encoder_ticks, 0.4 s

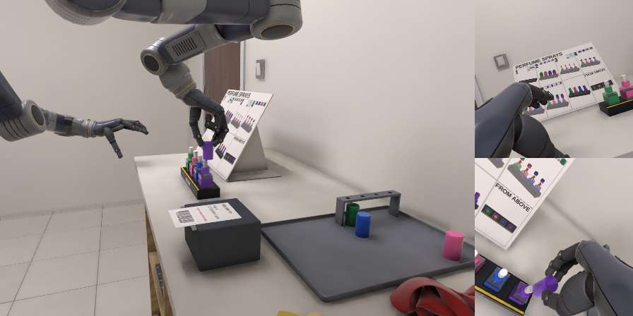R joints 34 88 -106 108 52 -96 124, 466 -178 991, 0 0 -100, 70 -72 0, 19, tips 15 30 124, 24 64 125, 6 64 125, -10 43 56, -22 42 51. L joints 16 43 25 35 65 -91 -84, 605 199 929, 16 -73 -66, -57 48 -66, 96, tips 15 12 123, 21 -106 124, 4 -106 125, -13 -107 122, -28 -104 102. Torso joints 654. Base. Camera -263 -584 1149, 89 39 -24, 41 -91 1
2434,3055,844,3279,2642,958,3454,19,15,30,124,24,64,125,6,64,125,-10,43,56,-22,42,51,2232,2535,2335,2450,2786,1017,1091,96,15,12,123,21,-106,124,4,-106,125,-13,-107,122,-28,-104,102,654,0,0,2048

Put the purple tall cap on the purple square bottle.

2408,3046,839,3261,2636,963,3461,4,16,43,120,22,57,123,6,57,122,-10,43,56,-21,42,51,2232,2535,2335,2449,2786,1016,1090,96,15,12,123,21,-106,124,4,-106,125,-13,-107,122,-28,-104,102,654,0,0,2048
